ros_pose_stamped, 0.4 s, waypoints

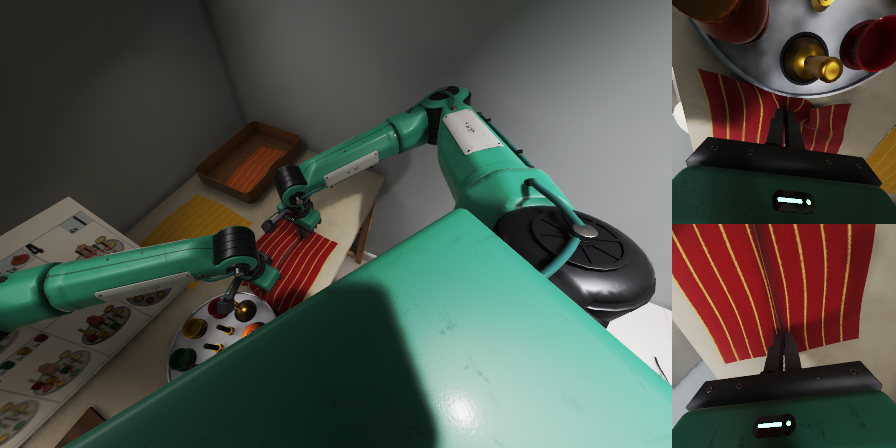R 459 -137 773, 0 0 -100, 89 45 0, 4. L 369 23 773, 0 0 -100, 85 53 0, 5. Base. Head -32 57. Camera 114 -37 1361, 46 -29 -84, -53 -85 0
right_pose: {position: {x: 0.4590, y: -0.1366, z: 0.7733}, orientation: {x: -0.523, y: -0.852, z: 0.000, w: 0.000}}
right_gripper: {position: 0.0043}
left_pose: {position: {x: 0.3692, y: 0.0225, z: 0.7732}, orientation: {x: -0.484, y: -0.875, z: 0.000, w: 0.000}}
left_gripper: {position: 0.0046}
base: {forward: 0.0000, left: 0.0000, turn_left: 0.000}
head: {pan: -0.555, tilt: 0.996}

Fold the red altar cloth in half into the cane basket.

right_pose: {position: {x: 0.4596, y: -0.1368, z: 0.7724}, orientation: {x: -0.523, y: -0.852, z: 0.001, w: -0.003}}
right_gripper: {position: 0.0000}
left_pose: {position: {x: 0.3699, y: 0.0222, z: 0.7715}, orientation: {x: -0.484, y: -0.875, z: 0.000, w: 0.001}}
left_gripper: {position: 0.0000}
base: {forward: 0.0000, left: 0.0001, turn_left: 0.000}
